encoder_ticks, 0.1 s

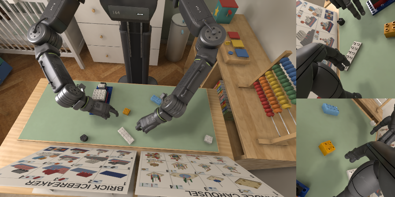R joints 61 29 -76 68 101 -60 -65, 538 -69 87, 0 0 -100, -1 100 0, 81, tips 13 -10 103, 20 88 105, 6 90 106, -9 34 55, -18 33 49. L joints 75 31 -100 63 118 -42 -55, 588 130 87, 0 0 -100, -33 94 0, 50, tips 12 -7 104, 20 -70 105, 6 -71 105, -9 -34 55, -18 -32 50. Torso joints 741. Base. Camera 803 132 700, -51 0 -86, -5 100 3
2738,2376,1183,2825,3197,1366,1313,81,13,-10,103,20,88,105,6,90,106,-9,34,55,-18,33,49,2896,2399,907,2767,3389,1572,1420,50,12,-7,104,20,-70,105,6,-71,105,-9,-34,55,-18,-32,50,741,0,0,2048

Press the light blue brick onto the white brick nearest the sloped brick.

2738,2375,1183,2825,3197,1366,1313,81,13,-10,104,20,90,105,6,89,106,-9,34,55,-17,33,50,2897,2399,906,2767,3386,1574,1421,51,12,-7,104,20,-71,105,6,-71,105,-9,-34,55,-18,-33,50,741,0,0,2048
